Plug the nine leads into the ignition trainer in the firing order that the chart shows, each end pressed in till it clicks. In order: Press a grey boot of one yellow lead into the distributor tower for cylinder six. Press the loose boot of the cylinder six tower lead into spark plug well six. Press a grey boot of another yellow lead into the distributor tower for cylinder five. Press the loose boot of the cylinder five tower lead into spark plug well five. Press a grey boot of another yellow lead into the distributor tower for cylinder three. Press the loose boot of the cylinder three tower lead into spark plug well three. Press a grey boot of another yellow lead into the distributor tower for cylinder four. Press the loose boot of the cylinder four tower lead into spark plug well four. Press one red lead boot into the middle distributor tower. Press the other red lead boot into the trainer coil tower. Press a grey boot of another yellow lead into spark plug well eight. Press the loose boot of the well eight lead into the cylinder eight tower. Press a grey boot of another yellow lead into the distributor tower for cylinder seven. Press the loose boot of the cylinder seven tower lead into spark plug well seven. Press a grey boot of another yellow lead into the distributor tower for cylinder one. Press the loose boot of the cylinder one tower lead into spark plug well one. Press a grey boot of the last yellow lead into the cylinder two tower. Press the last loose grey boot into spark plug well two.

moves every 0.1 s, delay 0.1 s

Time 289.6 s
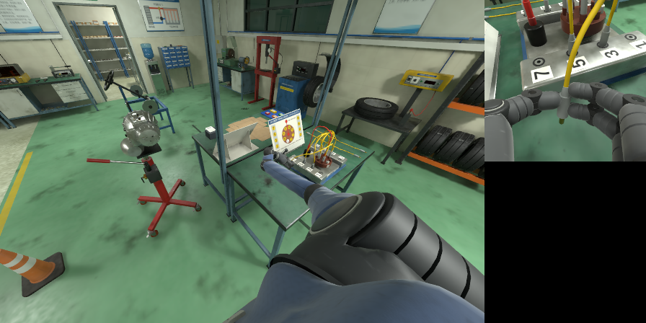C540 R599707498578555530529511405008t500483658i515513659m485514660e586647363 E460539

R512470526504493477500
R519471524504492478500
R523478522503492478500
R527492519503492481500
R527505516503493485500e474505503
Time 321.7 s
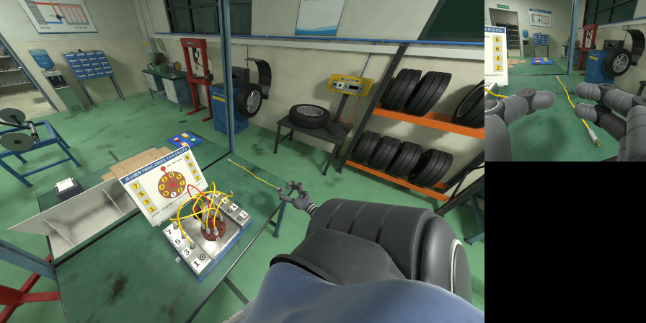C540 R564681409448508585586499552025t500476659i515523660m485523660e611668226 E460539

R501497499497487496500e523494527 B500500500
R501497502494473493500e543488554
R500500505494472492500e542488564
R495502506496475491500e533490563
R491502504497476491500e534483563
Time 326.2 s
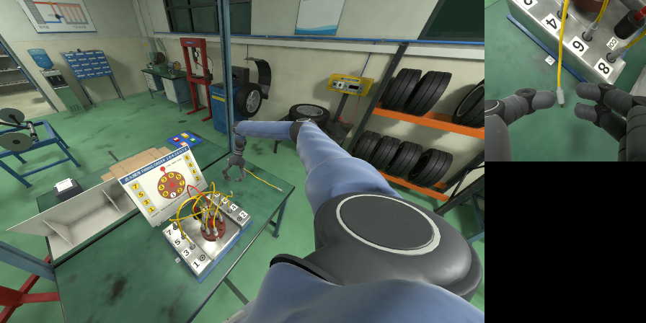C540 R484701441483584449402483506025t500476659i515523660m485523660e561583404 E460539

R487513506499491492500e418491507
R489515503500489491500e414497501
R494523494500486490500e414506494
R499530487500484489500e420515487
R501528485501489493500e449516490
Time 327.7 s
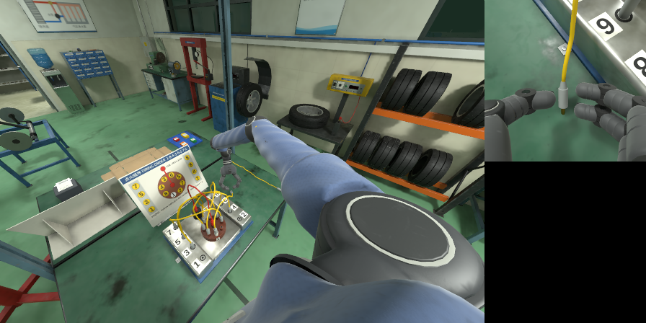C540 R482719438512584447402501480025t500476659i515523660m485523660e520583404 E460539

R502497496
hold
hold
R501501498502498500500
R501504499504496501500
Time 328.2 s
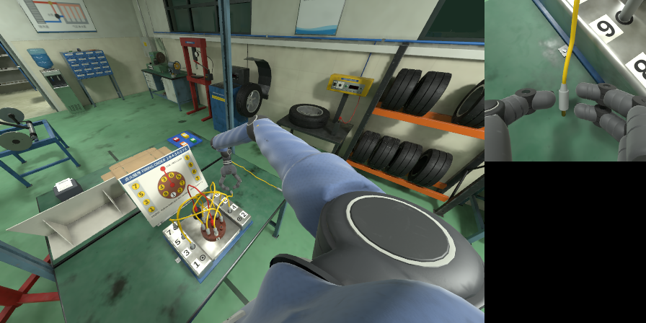C540 R482719438512585448402501479025t500476659i515523660m485523660e521582404 E460539

R502505498504496501500
R501507497503497501500
R501509494
R502511491
R502509492
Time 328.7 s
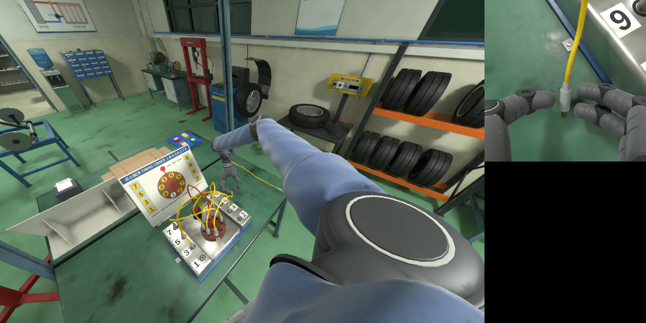C540 R483724436514587452403501475025t500476659i515523660m485523660e525583404 E460539

R502505494
R501501496
hold
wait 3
R500498499
hold
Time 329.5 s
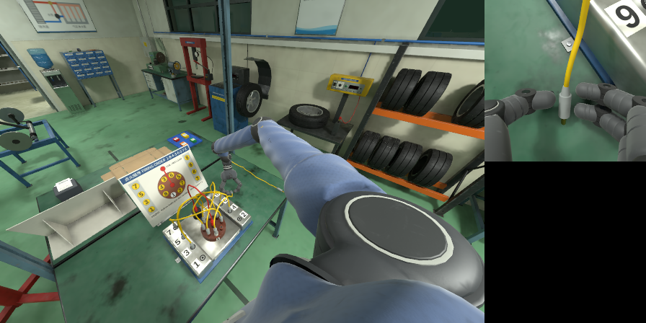C540 R483726435514587452403501475025t500476659i515523660m485523660e525584404 E460539

hold
hold
Rt500504500i500495500m500495500
hold
Rt500504500i500495500m500495500
Rt500503500i500495500m500495500
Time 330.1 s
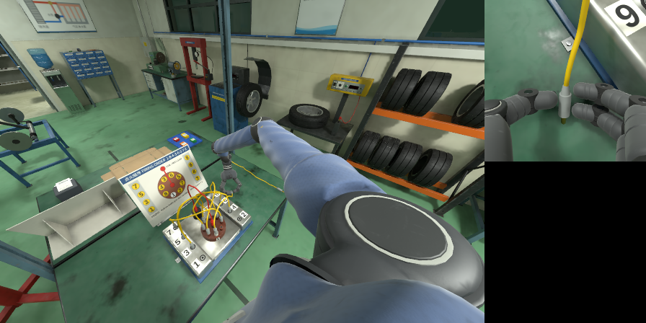C540 R483726436514587452403501475017t500479659i515519660m485519660e525584404 E460539

Rt500503500i500495500m500495500
Rt500503500i500495500m500495500
Rt500499500i500495500m500501500
Rt500502498i500498499m500498499
Rt500510494i500493496m500492496
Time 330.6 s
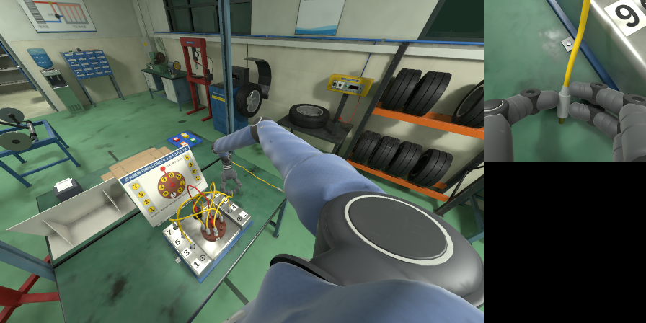C540 R483726436514587452403501475011t500481659i515513660m485516660e525584404 E460539

Rt500517490i500489493m500486493
R501492499t500518489i500486492m500484492
R501481498t500518490
R501470498498505500500i500486492
R500463498495512501500t500518489i500485492m500484492e509486503
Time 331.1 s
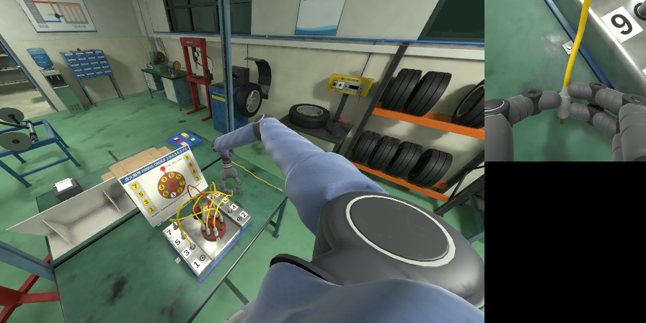C540 R483719436512586451403501478007t500484658i515512659m485514660e529580405 E460539

R507467493492518503500e524489504
R517475484491520504500
R527484476491520504500
R530490472492518504500
R531494469492517505500
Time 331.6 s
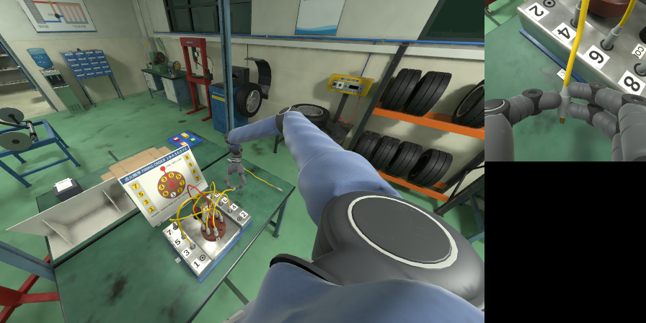C540 R490708429491580440400495509007t500484658i515512660m485514660e552575406 E460539

R532496467493516505500
R534498465493516505500
R535499463493516506500
R536500460492516506500e569505471
R535499456492517507500e568500469
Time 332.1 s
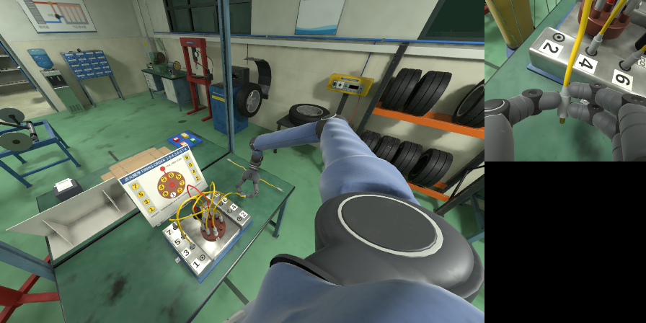C540 R507707411466571438408490538007t500484658i515512660m485514660e593579396 E460539

R531498452493517507500e567496464
R527496448493517508500e563493463
R520494445493516508500
R514493444493516508500
R508492443493515508500
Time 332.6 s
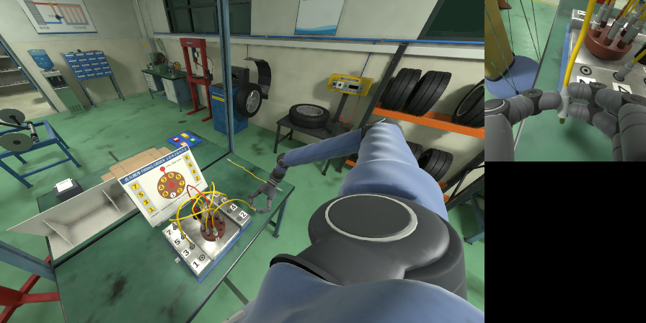C540 R519706385441558443425486564007t500484658i515512660m485514660e627574377 E460539

R502491443493514508500
R496490443493514507500
R491489444493515507500
R486489445494515508500
R482489446494515508500
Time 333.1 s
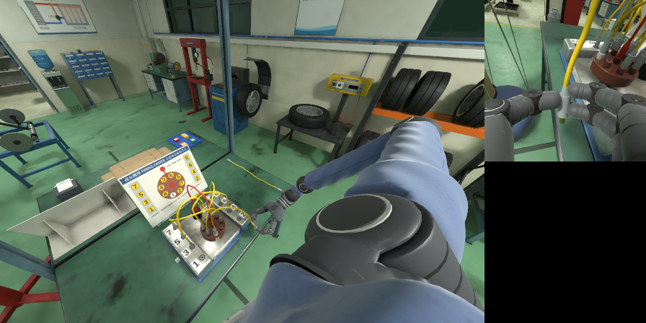C540 R517701355422543455446487583007t500484658i515512660m485514660e642567365 E460539

R476489448494515508500
R470490452494516508500
R464491458495517508500
R458492463495518508500e481542509
R452494472496519508500e477552509
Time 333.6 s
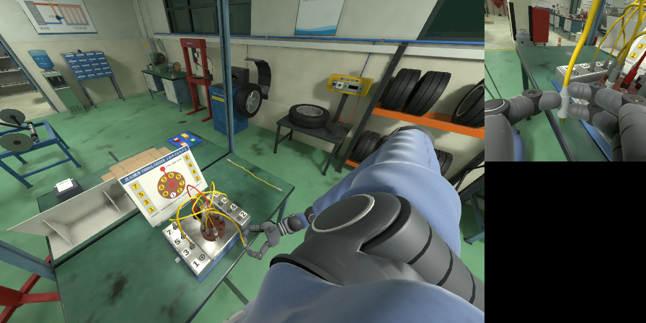C540 R500696332407528476473491596007t500484658i515512660m485514660e641575364 E460539

R448496479497519508500e472562506
R449498483497520507500
R449498487498520507500
R453500490499520507500
R458502493500520506500
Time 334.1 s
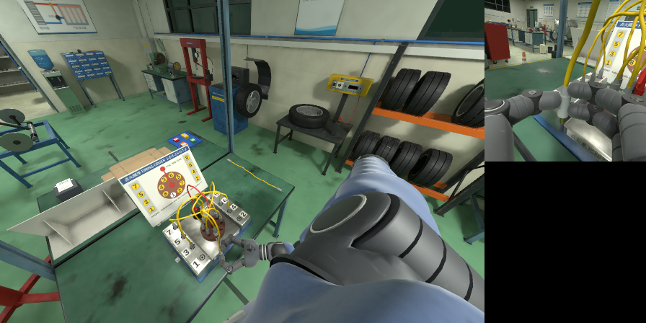C540 R473694324401514508508495600007t500484658i515512660m485514660e626607367 E460539

R463504496500521505500e464571477
R466508501500522504500
R471512506500521502500
R476513507500513500500
R481511506
